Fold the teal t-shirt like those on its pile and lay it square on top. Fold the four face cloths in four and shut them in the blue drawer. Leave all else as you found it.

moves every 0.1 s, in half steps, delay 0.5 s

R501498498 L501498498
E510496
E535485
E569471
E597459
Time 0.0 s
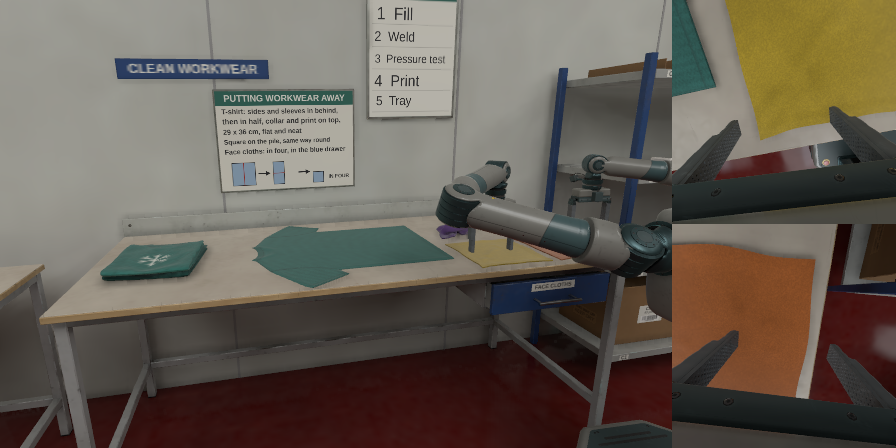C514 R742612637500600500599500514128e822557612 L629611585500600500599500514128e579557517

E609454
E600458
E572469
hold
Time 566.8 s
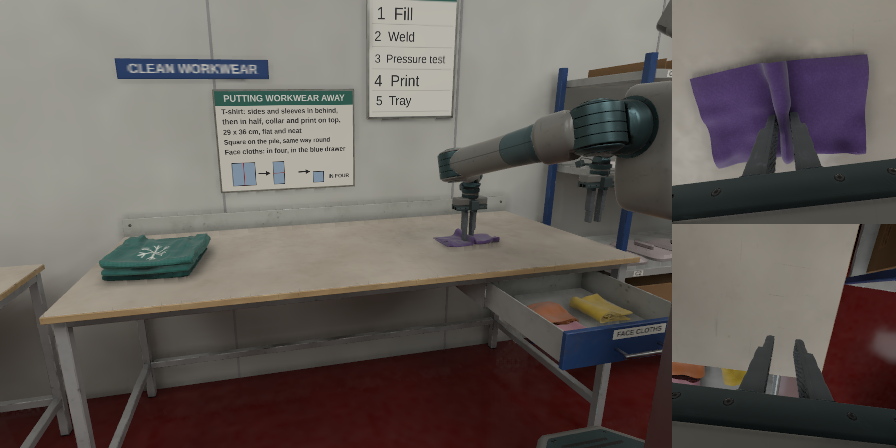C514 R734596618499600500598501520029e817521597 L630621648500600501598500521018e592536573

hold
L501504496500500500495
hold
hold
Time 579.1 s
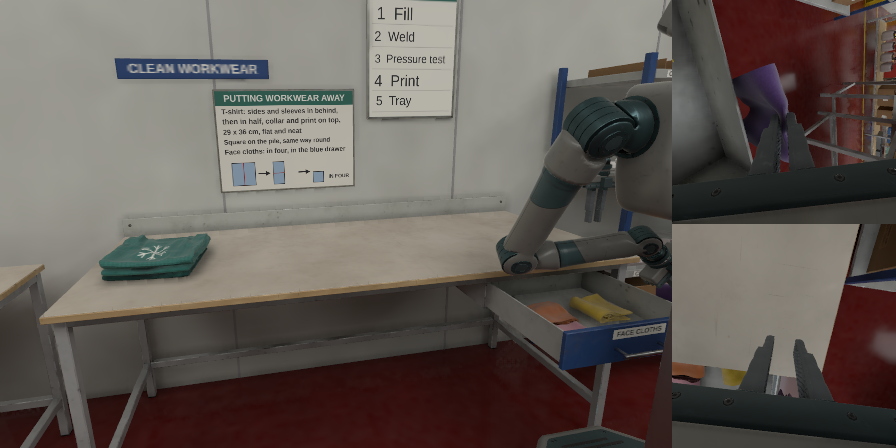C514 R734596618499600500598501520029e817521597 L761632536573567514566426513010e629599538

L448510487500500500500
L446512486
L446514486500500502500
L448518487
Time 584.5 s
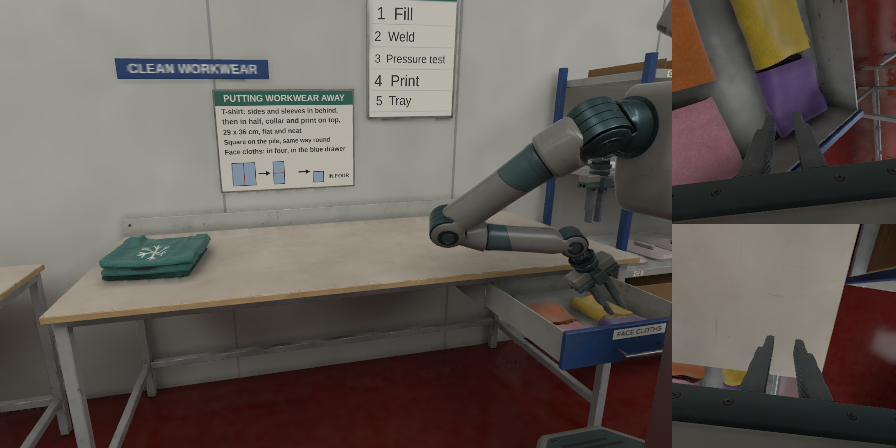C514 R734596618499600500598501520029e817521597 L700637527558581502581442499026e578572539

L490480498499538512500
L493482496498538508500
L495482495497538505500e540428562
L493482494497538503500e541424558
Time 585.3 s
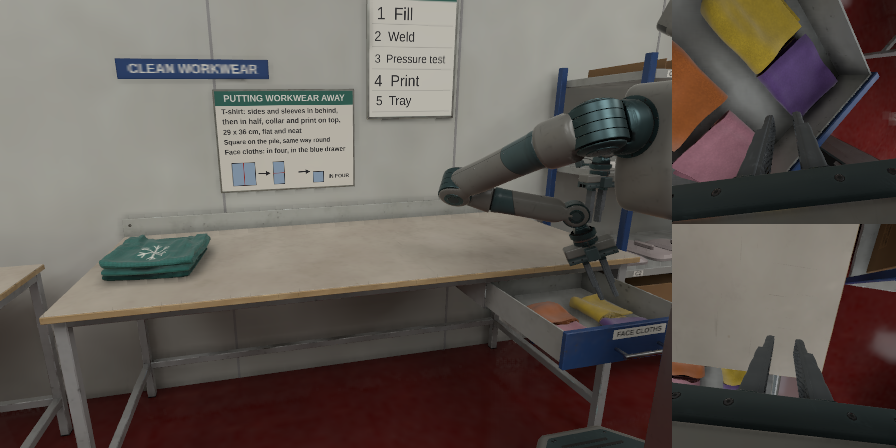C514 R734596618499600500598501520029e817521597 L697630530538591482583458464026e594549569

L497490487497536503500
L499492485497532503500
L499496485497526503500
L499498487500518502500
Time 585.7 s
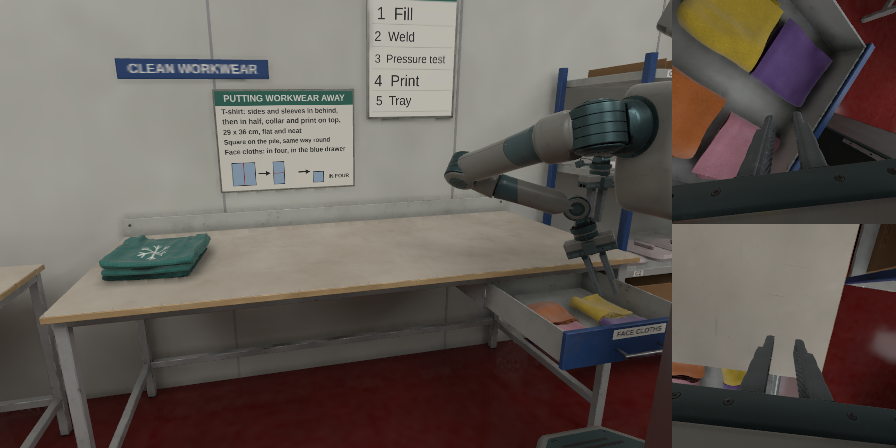C514 R734596618499600500598501520029e817521597 L696627529531591473573459446026e602538577

L500498492
hold
L498498498500502500500
hold
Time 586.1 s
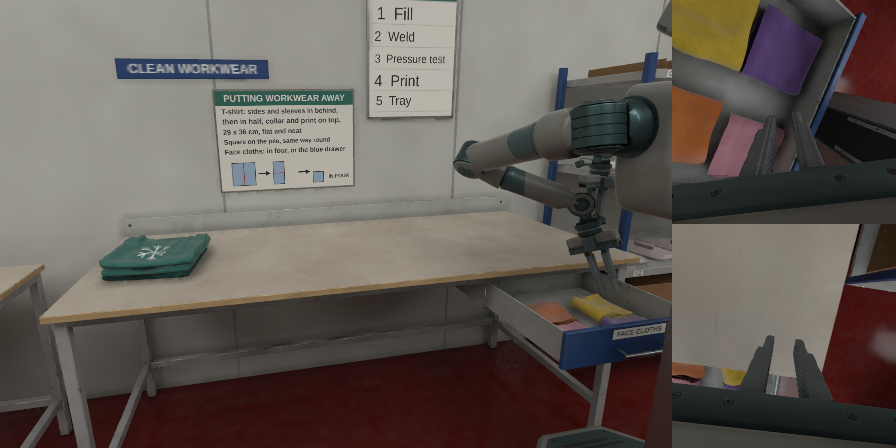C514 R734596618499600500598501520029e817521597 L696626527523591467562460433023e610532582

hold
hold
L500498492500504500500
L501498488498510498500
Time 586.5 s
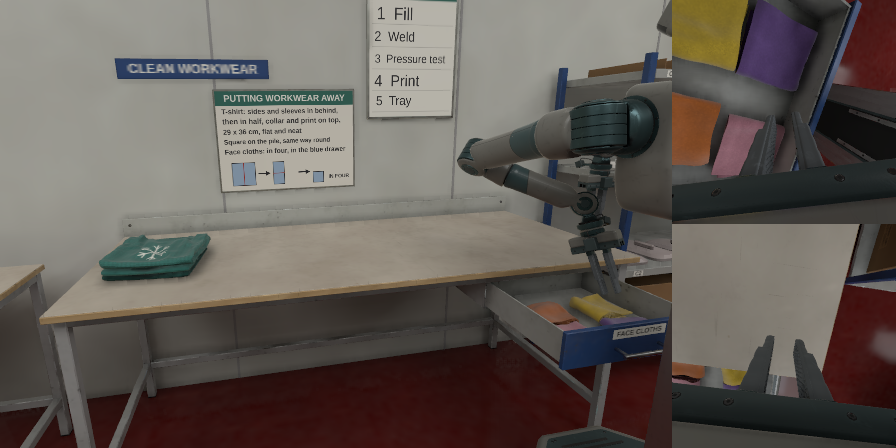C514 R734596618499600500598501520029e817521597 L696626526522591466560460431023e612531583

L503500478497518497500
L504500472497524497500
L504500462495532495500
L506500454495536495500e552492515
L507500448493538494500
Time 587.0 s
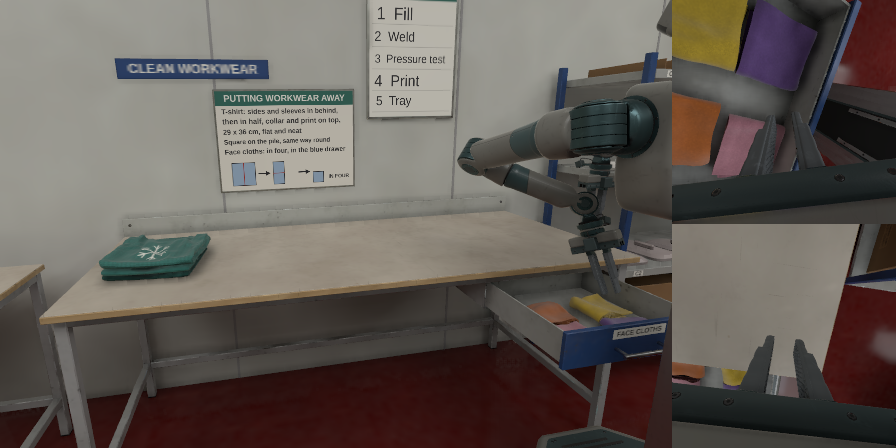C514 R734596618499600500598501520029e817521597 L696626526521591465559460430023e613531584

L510500443493538494500
L512502437495534495500
L513506431497528493500
L515510419499518496500
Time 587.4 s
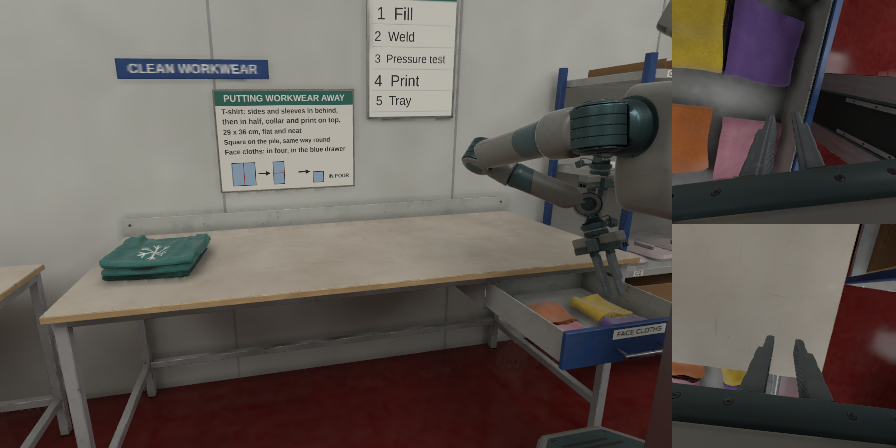C514 R734596618499600500598501520029e817521597 L697626521518590460547456423023e619530585

L519514412499512496500
L521520414501508496500
L519524424503508497500
L513530441513506499500e539576474
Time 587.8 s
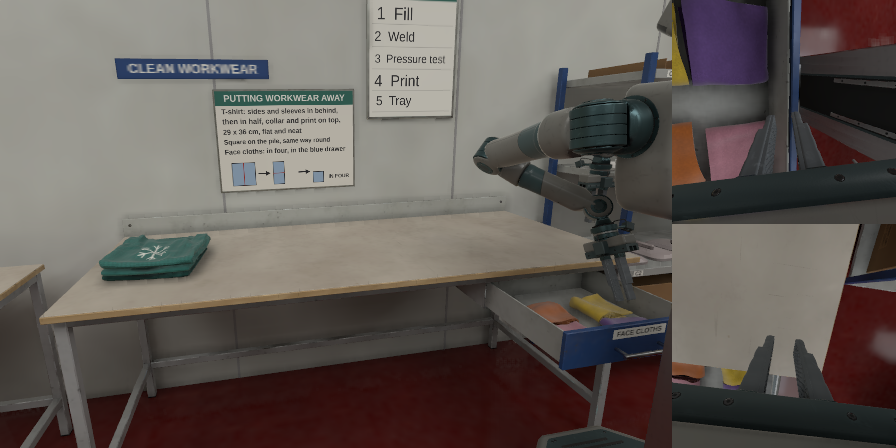C514 R735596618499600500598501520029e817521597 L699626512511588454528453417023e630533587

L507532460522504503500e534586464
L504536474532502505500e533596454
L503540484537500508500e536602446
L502544490539500509500e542600440
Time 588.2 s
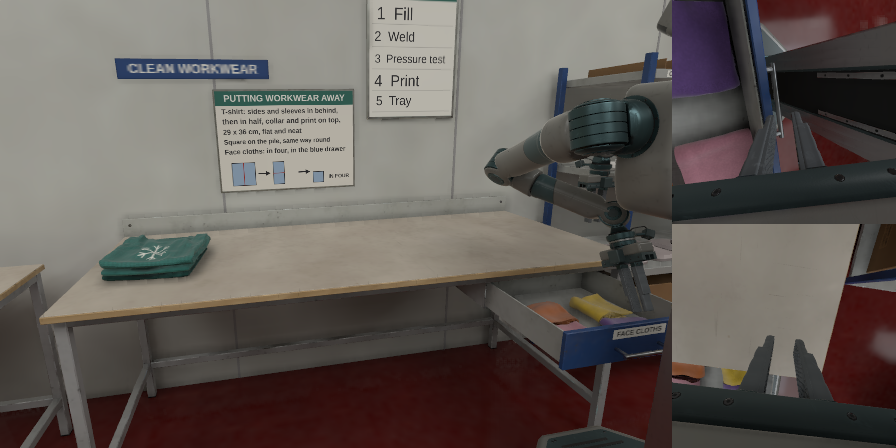C514 R734596618499600500598501520029e817521597 L702629498510588453520452415023e638545584

L501546494541498509500e541598435
L500544500537500508500e531590433
L500540502534500505500e520580435
R498498498 L497534503527500506500e512564445
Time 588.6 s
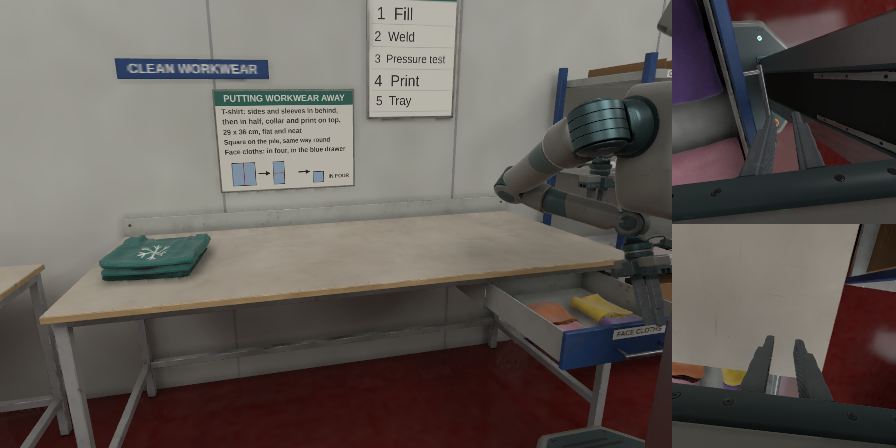C514 R734596618499600500598501520029e817521597 L703635491507593464518463409023e645560577

L498524502521500505500e507548457
L498514500
hold
hold
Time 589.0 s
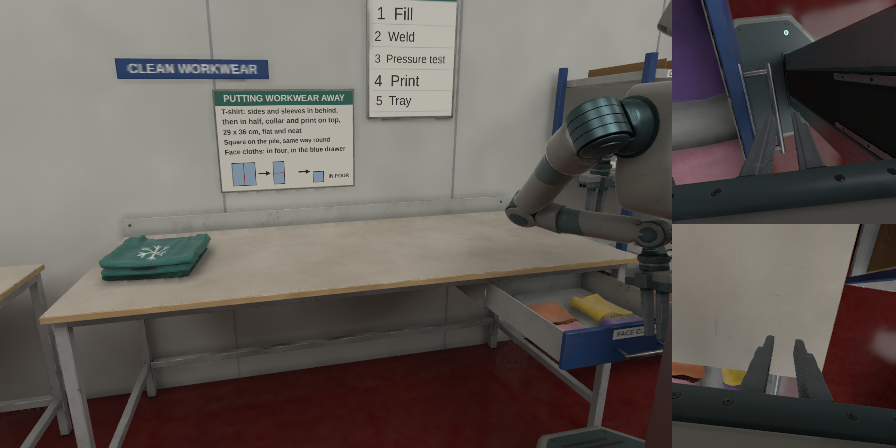C514 R735596618499600500598501520029e817521597 L704643491503599485520485403023e650576566

hold
hold
hold
L498500498
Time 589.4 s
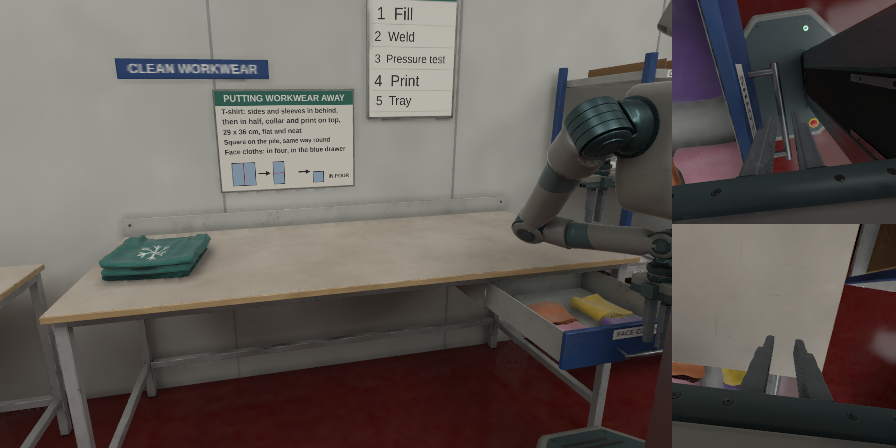C514 R734596618499600500598501520029e817521597 L703647491501600496520496402023e651582560

L497500497
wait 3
L500504498502500500500e493506494
L500510500504500501500e487516485
L500518500506500501500e482524478
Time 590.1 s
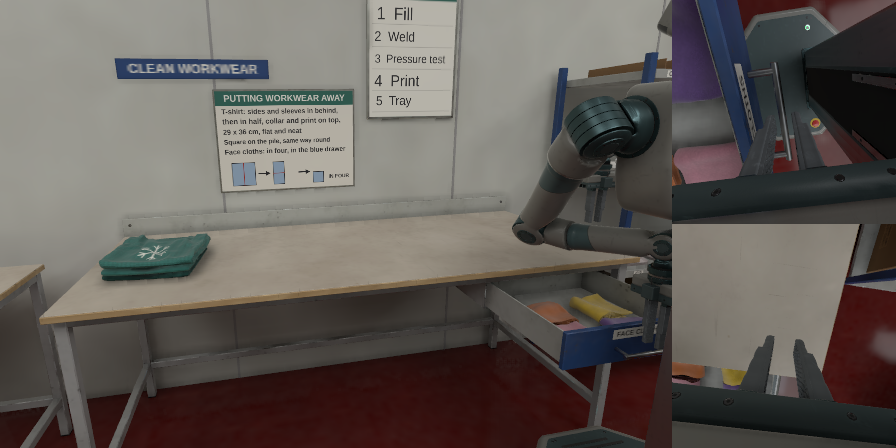C514 R734596618499600500598501520029e817521597 L703647491501600496520496402023e651583560

L498526500508500500500e483526474
L498532502510500500500
L498534502510500502500
L500534502510500502500e498520479
L500532500510498502500e491524474
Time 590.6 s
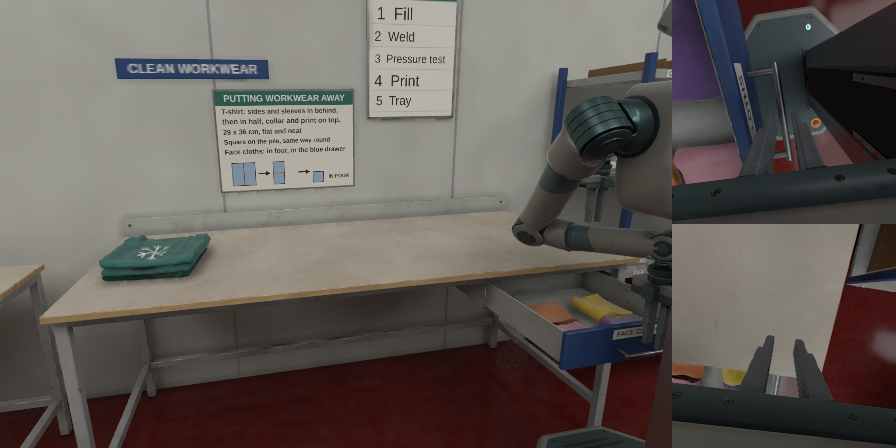C514 R735596618499600500598501520029e817521597 L703648491500600497520497402023e650585557

L498528500e486524472
L498520500506500499500e483520476
Le487512485
hold
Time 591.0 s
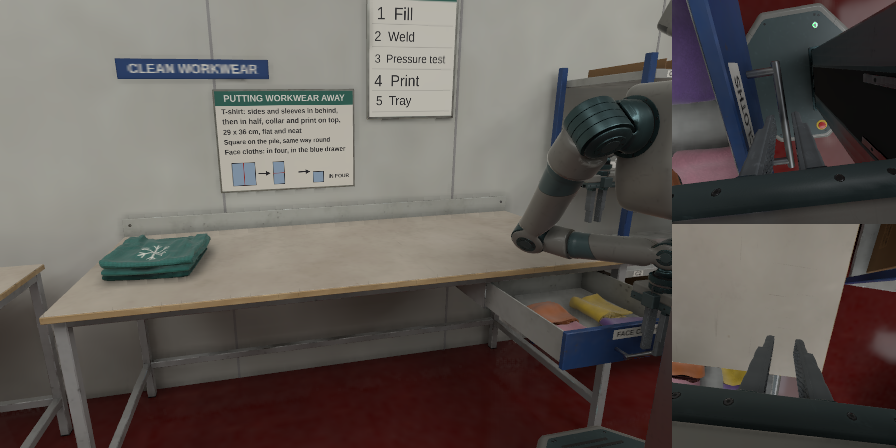C514 R734596618499600500598501520029e817521597 L703654492499600503520503402023e649589553

hold
hold
hold
L498500498500500500493
